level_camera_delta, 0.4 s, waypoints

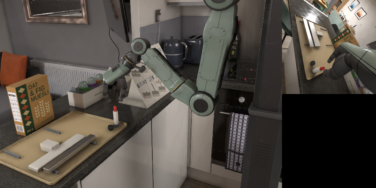R -135 457 1118, -3 98 17, -98 0 -17, 17, tips 20 30 149, 20 81 150, 8 53 90, -13 48 80. Base. Camera 603, -1 37 93, 100 4 0

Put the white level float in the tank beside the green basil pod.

R498544505499500500501t500500500i500500500m499500500r500500500 B500500500
